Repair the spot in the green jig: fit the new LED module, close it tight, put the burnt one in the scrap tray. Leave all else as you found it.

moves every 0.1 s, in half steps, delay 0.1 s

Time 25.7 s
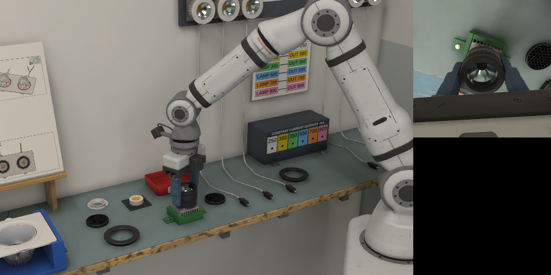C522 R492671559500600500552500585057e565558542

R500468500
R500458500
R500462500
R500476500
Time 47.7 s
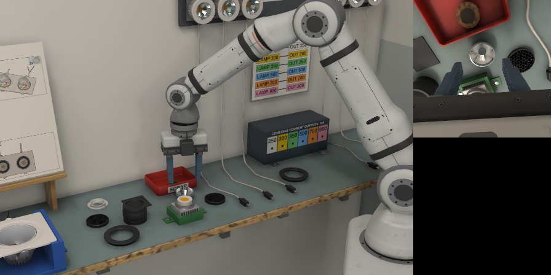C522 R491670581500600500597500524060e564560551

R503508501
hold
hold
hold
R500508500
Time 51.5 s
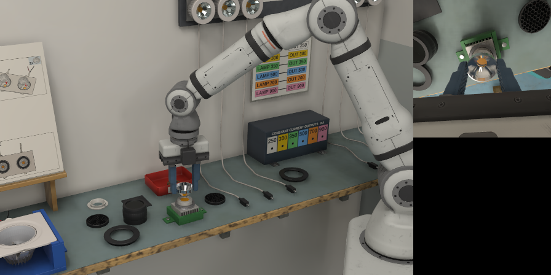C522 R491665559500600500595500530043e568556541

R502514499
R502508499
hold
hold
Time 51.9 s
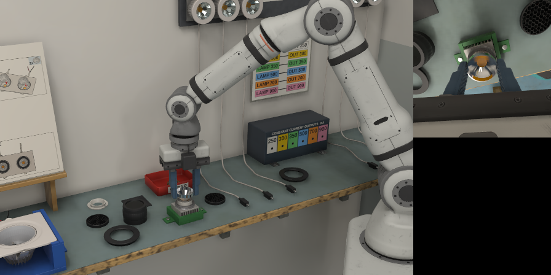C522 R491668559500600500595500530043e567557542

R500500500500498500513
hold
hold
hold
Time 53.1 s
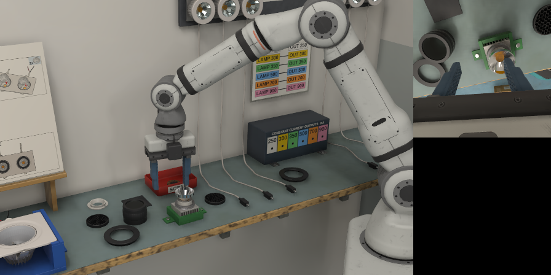C522 R481661558500600500595500533069e564559541

R409504489498494501500
R426508489498496501500
R450514493
R475520496501498502500
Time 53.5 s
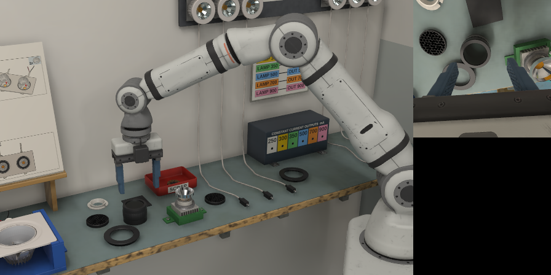C522 R463663556501600500593500536074e550569541

R493518498
R500508500
hold
hold
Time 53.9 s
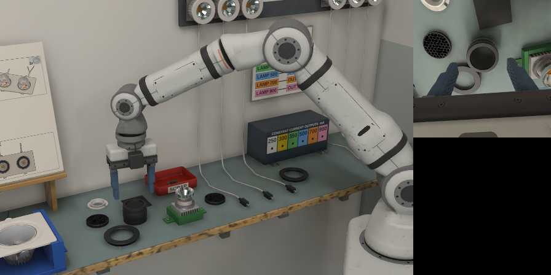C522 R461666555500600500593500536074e546572541

hold
R500508500
R500520500
R502536499
R502546499
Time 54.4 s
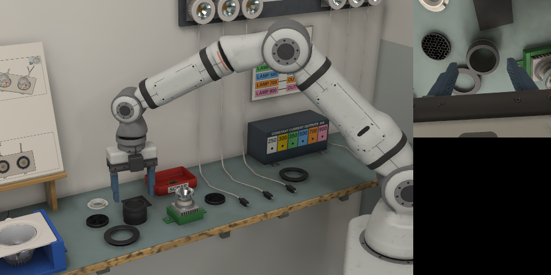C522 R461669555500600500593500536074e546572542

R500550500
R500546500
R502534499
R502522499500500500460
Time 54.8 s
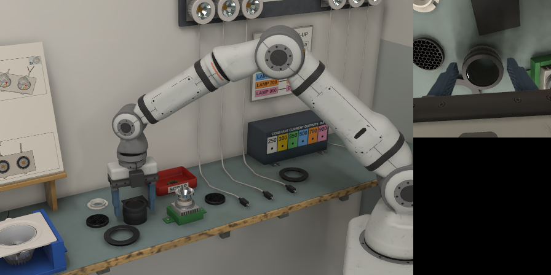C522 R461679555500600500593500536074e543575542

R500510500500500500460
R500502500500500500460
R500498500500500500460
R500498500500500500460
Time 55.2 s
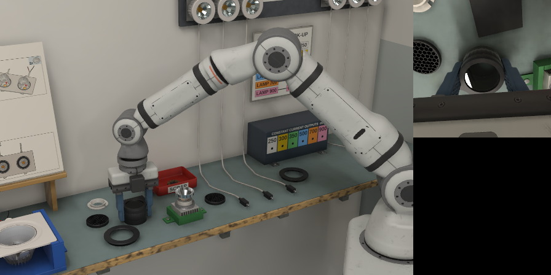C522 R461681555500600500593500536057e542576542

R500498500500500500490
R500496500500500500490
R500488500500500500490
R500476500
R500452500
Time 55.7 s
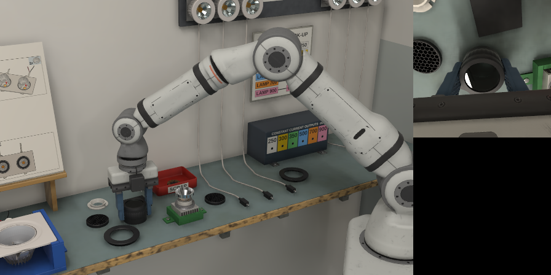C522 R461680555500600500593500536057e542576542

R503432501
R506424500
R513430501500498500500
R534452505500480500500
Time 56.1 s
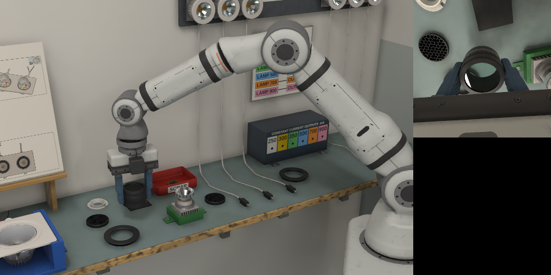C522 R462667555500600500593500536057e546572542

R558476508500460500500
R581490511500444500500
R594498512500436500500
R591500511500436500500
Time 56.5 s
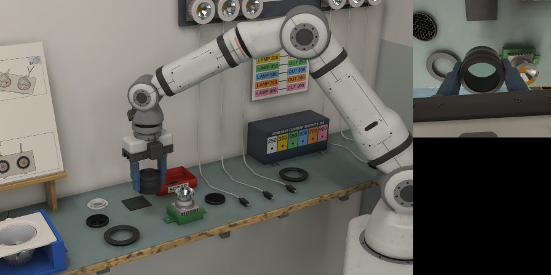C522 R473661557500600500581500559057e557563541

R580500509500444500500
R556500507501460497500
R534500505501476497500
R515500501
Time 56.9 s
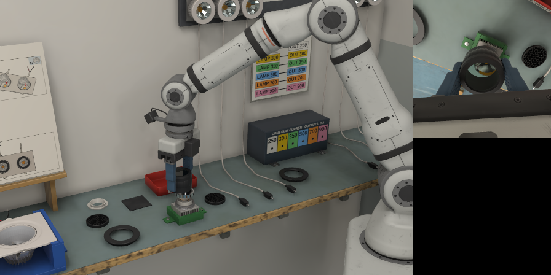C522 R489661559500600500551500586057e569556541

R506500500500498500500
hold
hold
R498508501
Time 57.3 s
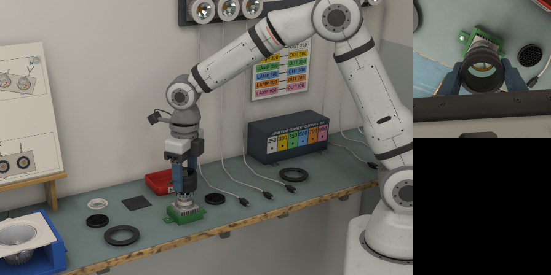C522 R492661559500600500547500588057e570555541

R498518501
R498530501
R500534500
R500534500
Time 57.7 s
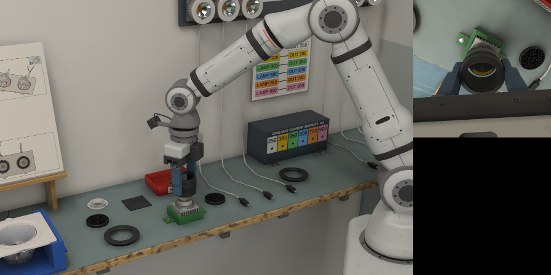C522 R491665559500600500547500588057e568556541

R500528500
R500522500
R500516500
hold
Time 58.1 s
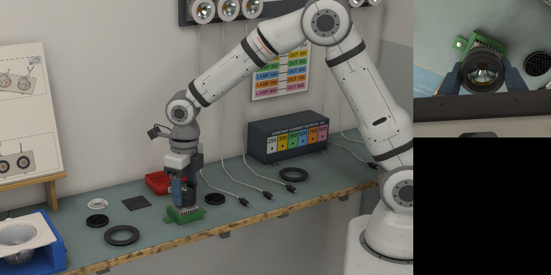C522 R491671559500600500547500588057e565558542

hold
R500500500500548500500
R500500500500598500500
R500500500500620500500
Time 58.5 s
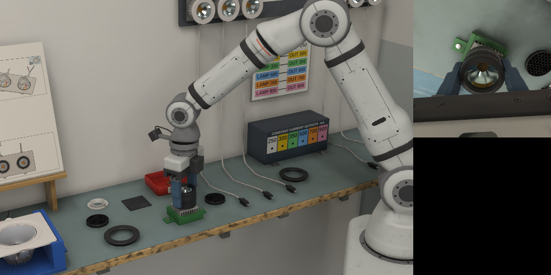C522 R491672559500600500558500581057e565558542

R500500500498622501500
R500500500498622501500
R500500500500622500500
R500500500500620500500
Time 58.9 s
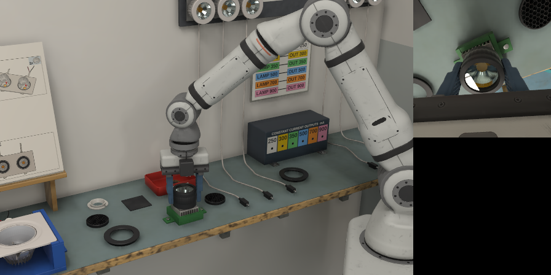C522 R491672559500600500600500505057e565558542

R500500500498620501500
R500500500498622501500
R500500500500622500500
R500500500500622500500
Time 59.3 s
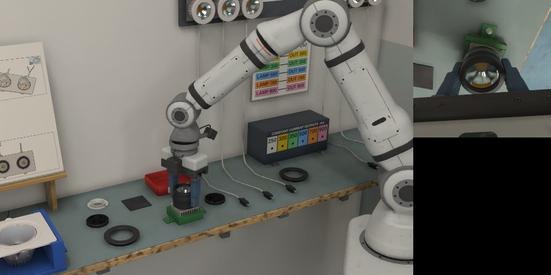C522 R491672559500600500567500425057e565558542

R500500500500622500500
R500500500500622500500
R500500500500620500500
R500500500500620500500
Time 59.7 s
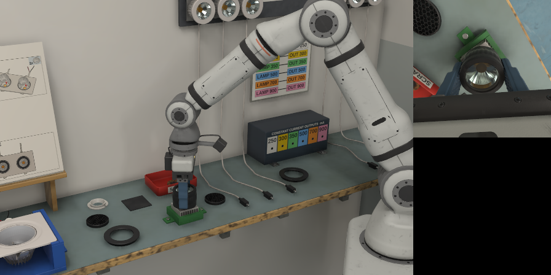C522 R491672559500600500483500402057e565558542

R500500500500622500500
R500500500500622500500
R500500500500622500500
R500500500501622502500
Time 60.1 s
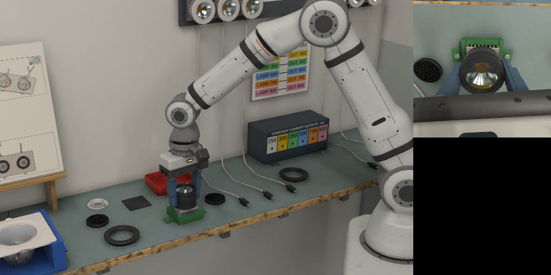C522 R491672559500600500412500452057e564558542

R500500500501620502500
R500500500500620500500
R500500500500622500500
R500500500500622500500
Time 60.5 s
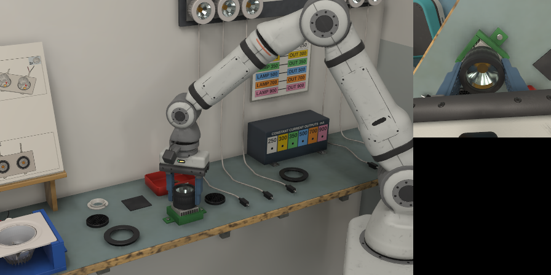C522 R491672559500600500408500538057e565558542

R500500500500612500500
R500498500500572500500
hold
R500498500500504500500
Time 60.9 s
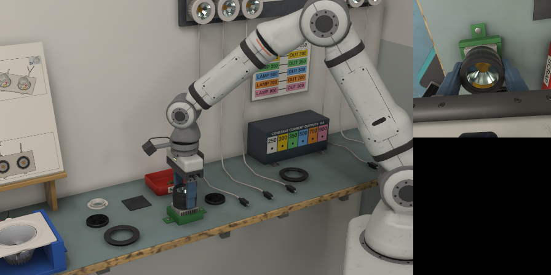C522 R491672559500600500459500591057e565558542

hold
R500500500500500500510
hold
hold
hold
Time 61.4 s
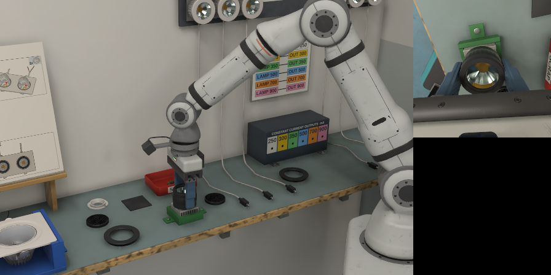C522 R491672559500600500460500592062e565558542

R500500500500492500500
R500500500500450500500
R500498500500406500500
R500498500500384500500
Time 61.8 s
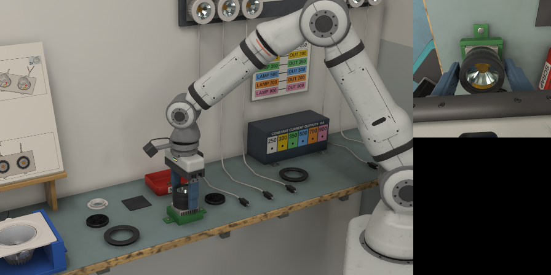C522 R491672559500600500439500579067e565558542

R500500500500380500500
R500500500500378500500
R500500500500378500500
R500498500500378500500
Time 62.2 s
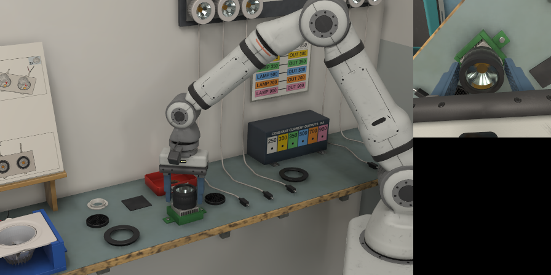C522 R491672559500600500400500502067e565558542

R500500500500380500500
R500500500500380500500
R502500499500378500500
R502500499500378500500
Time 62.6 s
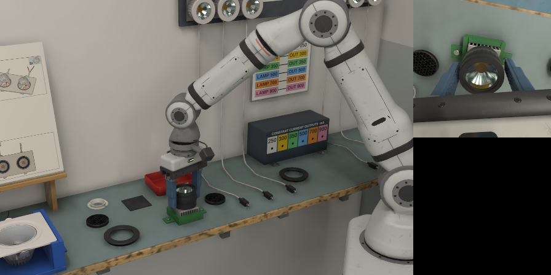C522 R491672559500600500436500423067e565558542

R500500500500378500500
R500500500500380500500
R500498500501380502500
R500498500501378502500
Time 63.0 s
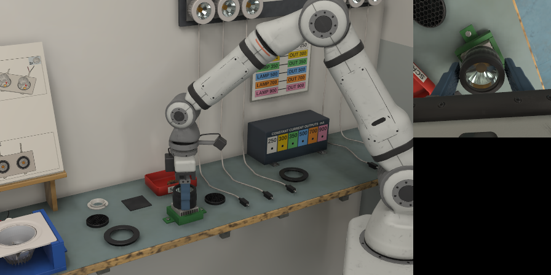C522 R491672559500600500520500402067e564558542

R500500500500378500500
R500500500502378499500
R500500500500380500500
R502498499500380500500
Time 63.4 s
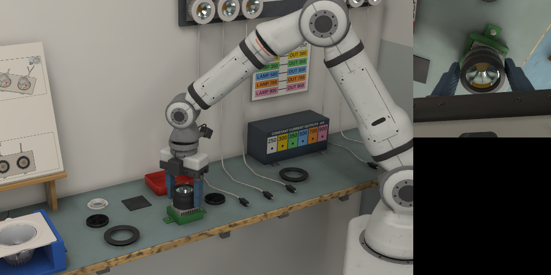C522 R491672559500600500589500455067e565558542

R501500502500378500500
R500500500501378502500
R500500500501388502460
R500500500500430500460
